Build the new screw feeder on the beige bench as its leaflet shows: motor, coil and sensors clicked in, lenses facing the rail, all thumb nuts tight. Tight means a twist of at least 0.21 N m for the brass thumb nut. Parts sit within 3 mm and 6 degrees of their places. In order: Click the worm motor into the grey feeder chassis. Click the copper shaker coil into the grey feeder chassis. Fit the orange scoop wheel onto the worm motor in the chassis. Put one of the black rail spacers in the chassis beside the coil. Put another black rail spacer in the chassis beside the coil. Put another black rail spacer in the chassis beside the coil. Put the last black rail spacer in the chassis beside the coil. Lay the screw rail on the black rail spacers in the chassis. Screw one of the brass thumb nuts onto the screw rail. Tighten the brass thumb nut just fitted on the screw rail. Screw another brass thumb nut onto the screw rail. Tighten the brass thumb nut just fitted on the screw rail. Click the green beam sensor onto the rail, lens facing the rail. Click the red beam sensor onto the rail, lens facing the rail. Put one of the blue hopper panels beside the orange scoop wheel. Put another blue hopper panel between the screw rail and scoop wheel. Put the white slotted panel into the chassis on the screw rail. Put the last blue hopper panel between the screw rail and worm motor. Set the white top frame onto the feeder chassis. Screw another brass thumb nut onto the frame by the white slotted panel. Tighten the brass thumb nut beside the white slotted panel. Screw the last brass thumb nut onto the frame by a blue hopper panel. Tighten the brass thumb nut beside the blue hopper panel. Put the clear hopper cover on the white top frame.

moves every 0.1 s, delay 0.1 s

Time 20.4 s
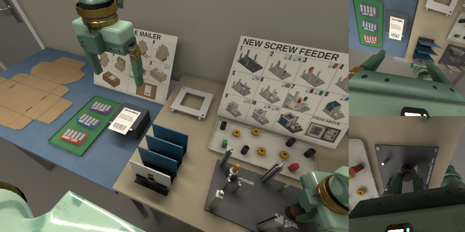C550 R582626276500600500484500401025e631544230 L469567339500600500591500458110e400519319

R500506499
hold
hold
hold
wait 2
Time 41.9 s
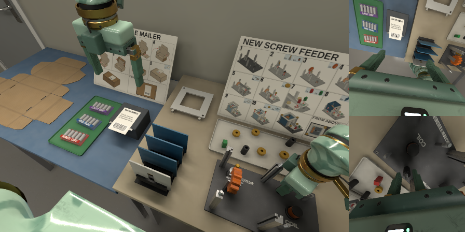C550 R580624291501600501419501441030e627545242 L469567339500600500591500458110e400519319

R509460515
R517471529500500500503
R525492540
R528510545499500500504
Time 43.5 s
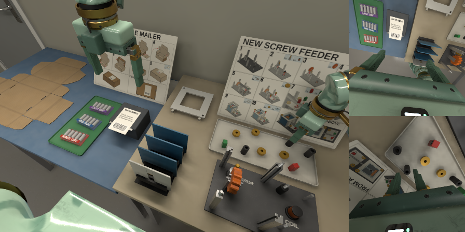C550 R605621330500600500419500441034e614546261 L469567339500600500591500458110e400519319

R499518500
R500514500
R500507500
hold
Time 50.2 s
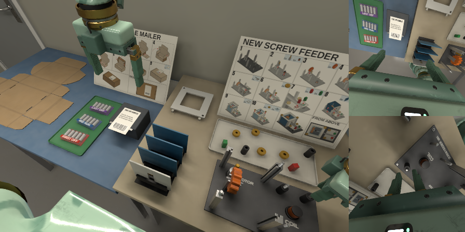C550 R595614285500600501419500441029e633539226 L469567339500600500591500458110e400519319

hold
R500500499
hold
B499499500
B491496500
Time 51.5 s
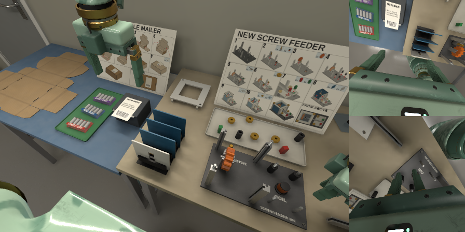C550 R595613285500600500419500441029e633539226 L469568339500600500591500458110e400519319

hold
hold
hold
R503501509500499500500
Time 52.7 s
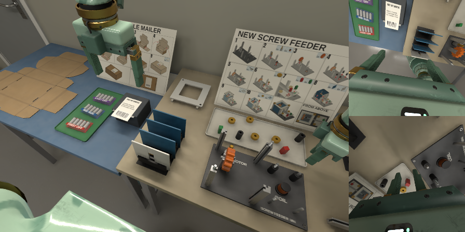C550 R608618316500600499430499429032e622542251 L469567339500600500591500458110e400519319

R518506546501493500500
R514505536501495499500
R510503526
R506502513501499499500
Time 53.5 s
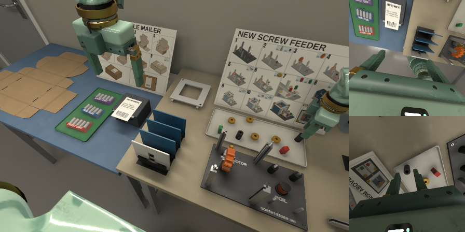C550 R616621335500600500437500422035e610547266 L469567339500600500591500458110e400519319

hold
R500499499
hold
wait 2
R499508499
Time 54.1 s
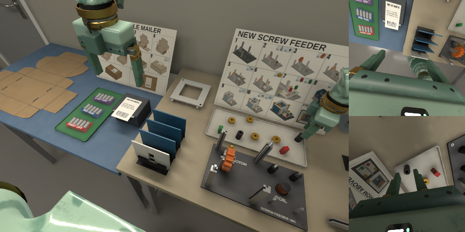C550 R616621335500600500437500422035e610547265 L469567339500600500591500458110e400519319

R499515500
R499518500
R499513500
R499508499
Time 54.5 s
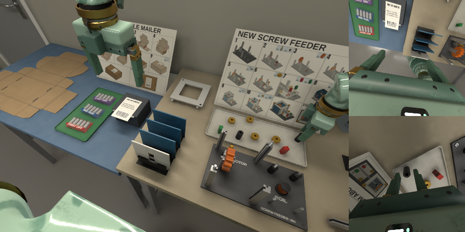C550 R616627335500600500437500423035e609551266 L469567339500600500591500458110e400519319

R500502500
hold
R500499500500500500465
hold
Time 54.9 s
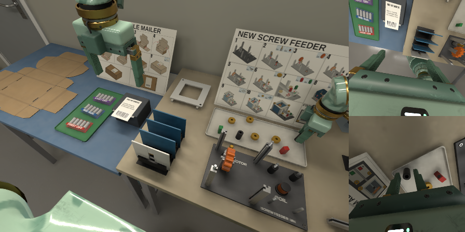C550 R616628335500600500437500422035e608551267 L469567339500600500591500458110e400519319

hold
hold
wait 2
R498489497
R494478493501499500500
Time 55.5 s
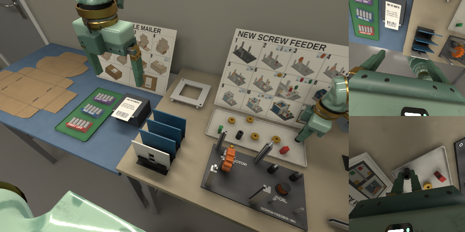C550 R615628335500600500437500422019e609550266 L469567339500600500591500458110e400519319

R484471481500498500500
R473472468500496500500
R465477458499494501500
R460483453499493501500
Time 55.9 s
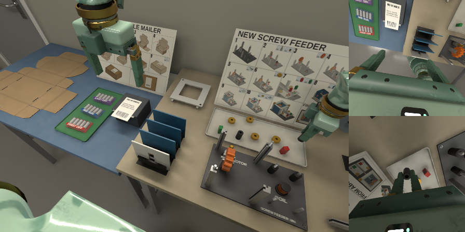C550 R609618328501600501439501421019e617543259 L469567339500600500591500458110e400519319

R457488450499492501500
R456490449499492501500
R456491449499492501500
R457492450498492501500
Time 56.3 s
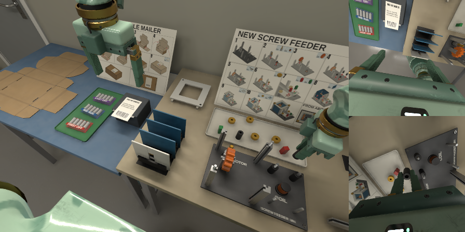C550 R592612309501600502448502414019e625537247 L469567339500600500591500458110e400519319

R459494452498493501500
R462497455499494500500
R470502465499496500500
R479506476499498501500
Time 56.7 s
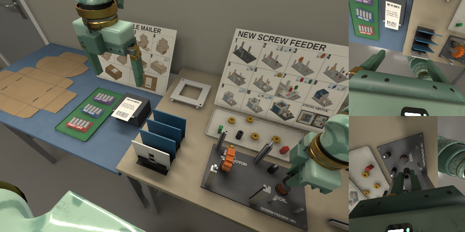C550 R573610288501600501458501409019e627536243 L469567339500600500591500458110e400519319

R489506488499499501500
R496502495
hold
hold
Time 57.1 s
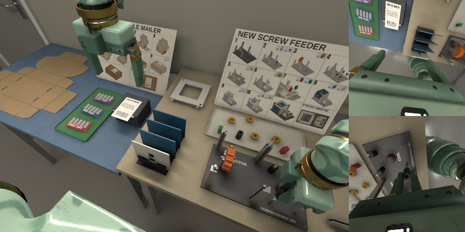C550 R569612284500600500459500409019e626537244 L469567339500600500591500458110e400519319

R500502500
R500504500
R500507500
R500509500
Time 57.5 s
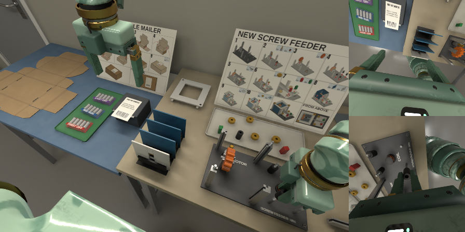C550 R569613284500600500459500409019e626538244 L469567339500600500591500458110e400519319

R500507500
hold
hold
hold
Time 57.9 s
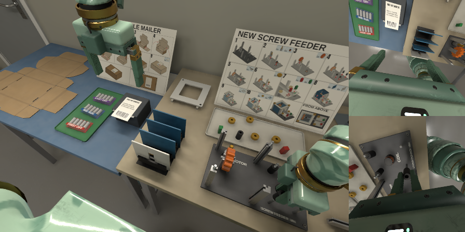C550 R569615284500600500459500409019e626539244 L469567339500600500591500458110e400519319

R500509499
R500519500
R500524500
R500523499
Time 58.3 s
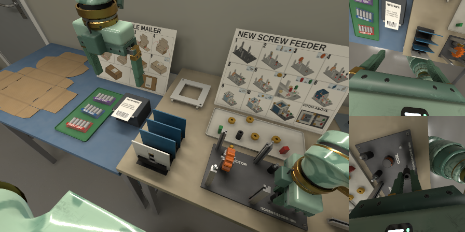C550 R569622284500600500459500409019e626543245 L469567339500600500591500458110e400519319

R500519499
R500513499
R500506500
hold
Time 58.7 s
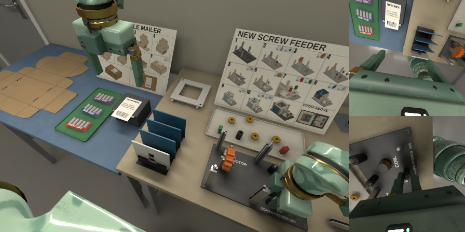C550 R569628284500600500459500409019e625546246 L469567339500600500591500458110e400519319

hold
R500500500500500500510
hold
hold
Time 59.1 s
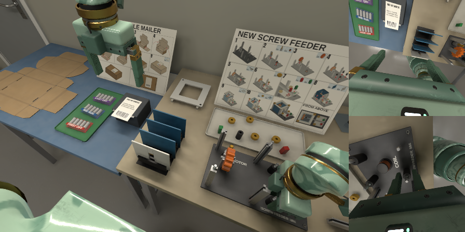C550 R569628284500600500459500409029e625547246 L469567339500600500591500458110e400519319

hold
R499493499
R500482499
R500466501e502477498
R500451502
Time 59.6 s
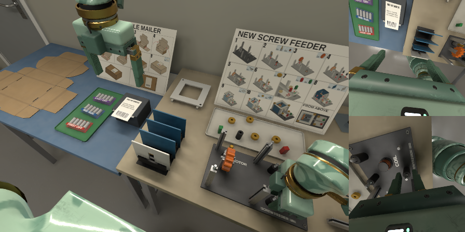C550 R569625284500600500459500409029e625545245 L469567339500600500591500458110e400519319

R498443511500500500503
R497444523
R495455539
R492473554
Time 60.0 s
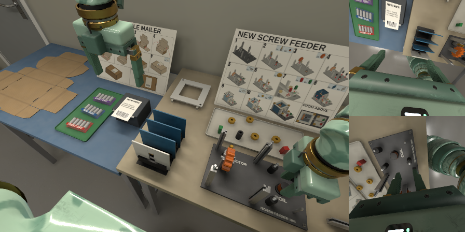C550 R569601291500600501459501409032e623529248 L469567339500600500591500458110e400519319

R490491564500500499500
R490503567
R491514565501500500503
R491523562
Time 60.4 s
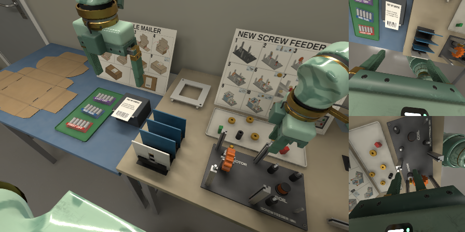C550 R566597313500600499459500409032e614528261 L469567339500600500591500458110e400519319

R493533555
R494544543
R496546527
R498539513
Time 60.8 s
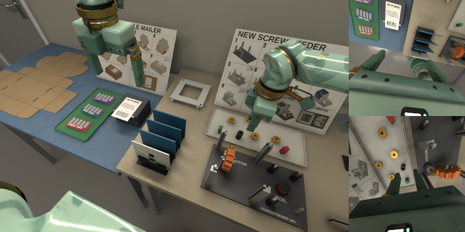C550 R563612337499600499459499409035e596541276 L469567339500600500591500458110e400519319

R500526504
R500513500
hold
hold
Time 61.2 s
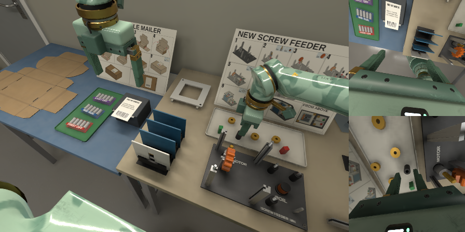C550 R563621339500600500459500409035e594546277 L469567339500600500591500458110e400519319

hold
R500508499
R499516499
R499518499
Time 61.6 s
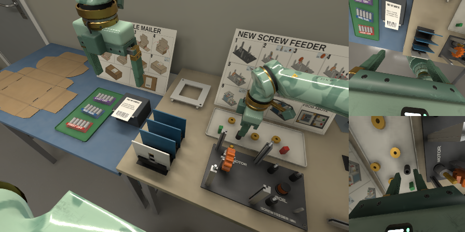C550 R563624339500600500459500409035e594548277 L469567339500600500591500458110e400519319

R499514500
hold
R500502499
R500500499
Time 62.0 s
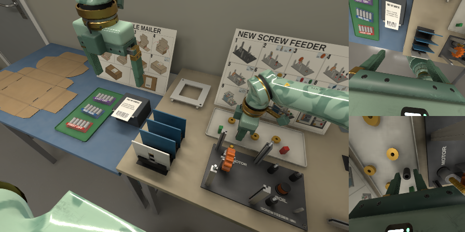C550 R562628339500600500459500409035e593550277 L469567339500600500591500458110e400519319

R500500500500500500465
hold
hold
hold
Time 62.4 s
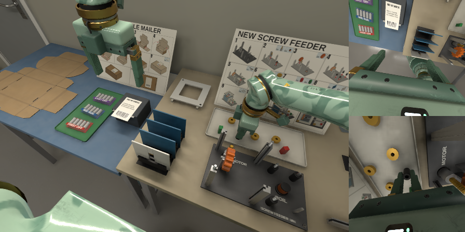C550 R562629339500600500459500409019e593550278 L469567339500600500591500458110e400519319

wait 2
R500488499
R500474499
R501457498
R502446495500502500500
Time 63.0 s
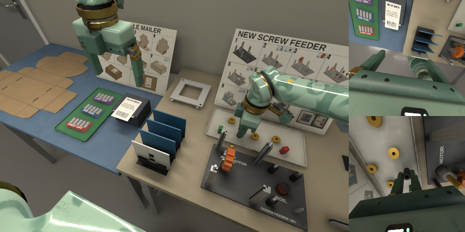C550 R562622339500600501459500409019e595544277 L469567339500600500591500458110e400519319

R505440487500512500500
R509442475499524500500
R515453459499533500500
R520466448499539500500
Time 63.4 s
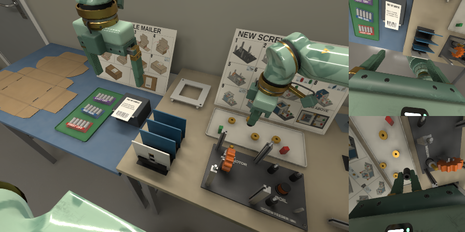C550 R565598332500600502440501420019e606530269 L469568339500600500591500458110e400519319

R523480440499543500500
R523490437499546501500
R523496435498547501500
R524501435498546501500
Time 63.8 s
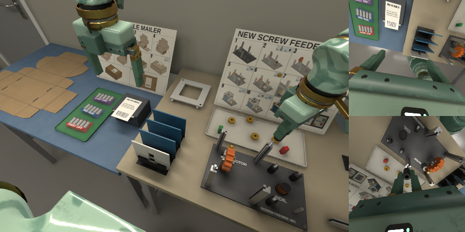C550 R573591307500600502405501470019e622528249 L469567339500600500591500458110e400519319

R523511438498543500500
R521524443499538500500
R515539456499530500500
R510548470499521500500
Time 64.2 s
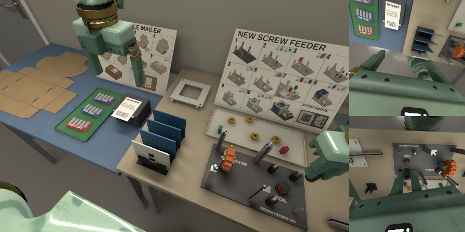C550 R582597283500600501404500527019e632536229 L469567339500600500591500458110e400519319

R505544484499511500500
R502532493
R500517498
hold
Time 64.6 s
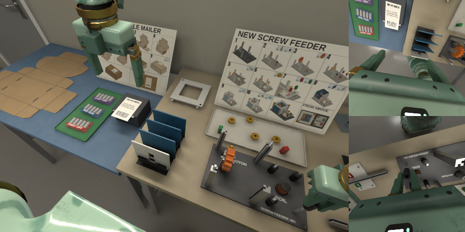C550 R584614277500600500409500541019e632543226 L469567339500600500591500458110e400519319

hold
hold
R500501500
R500504500
R500508500
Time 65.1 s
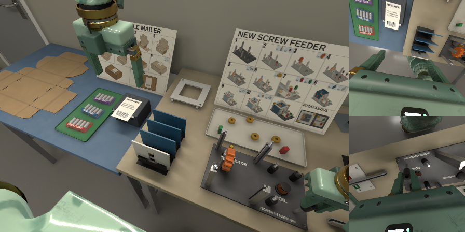C550 R584615277500600500409500541019e632544226 L469567339500600500591500458110e400519319

R500510499
R500507499
hold
hold
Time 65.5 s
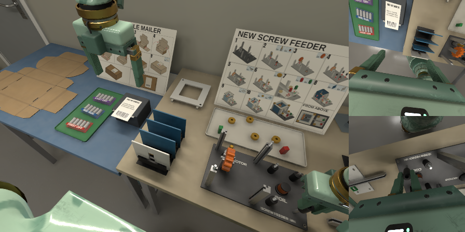C550 R584618277500600500409500541019e632545226 L469567339500600500591500458110e400519319

hold
R500508500
R500515500
R500519500
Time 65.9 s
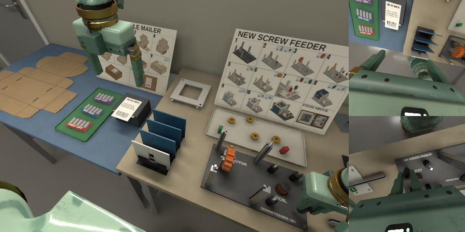C550 R584621277500600500409500541019e632547227 L469567339500600500591500458110e400519319

R500518500
R500515499
R500510499
R500505500
